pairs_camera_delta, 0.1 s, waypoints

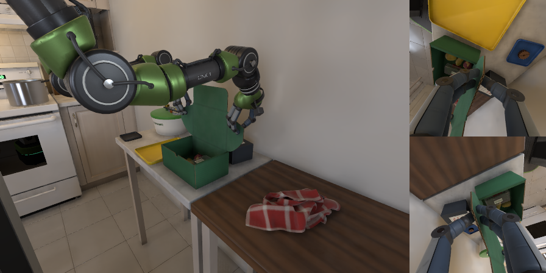R 111 -26 710, -20 78 59, -92 5 -38, 0, tips 0 -8 144, 12 4 145, -12 9 147. L -89 -113 944, 23 97 9, 57 -21 80, 0, tips 0 9 144, 12 -4 145, -12 -9 146. Base. Camera 436, -2 -93 -36

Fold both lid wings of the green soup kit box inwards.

R: position x=+0 y=+0 z=-1 rotation rx=+0.0 ry=+0.1 rz=+0.0 thumb thumb_x=+0 thumb_y=+19 thumb_z=-10 index index_x=+0 index_y=-13 index_z=-7 middle middle_x=+0 middle_y=-19 middle_z=-9 | L: position x=-1 y=-2 z=+0 rotation rx=+0.4 ry=-0.7 rz=+0.1 thumb thumb_x=+0 thumb_y=-18 thumb_z=-10 index index_x=+0 index_y=+13 index_z=-7 middle middle_x=+0 middle_y=+17 middle_z=-8 | base forward=+0 left=+0 turn_left=+0.0
